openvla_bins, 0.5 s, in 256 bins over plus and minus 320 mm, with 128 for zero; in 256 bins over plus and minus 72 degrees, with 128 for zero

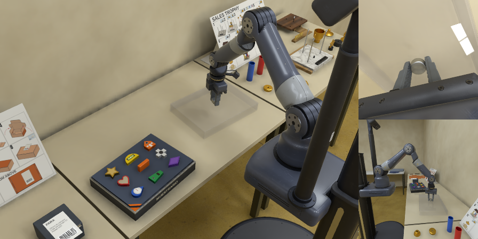R 161 -86 1907, -3 76 65, 40 61 -69, 30. Base. Camera 1232, 2 -76 -65

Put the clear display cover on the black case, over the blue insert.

128 120 120 128 128 128 0 128 128 128
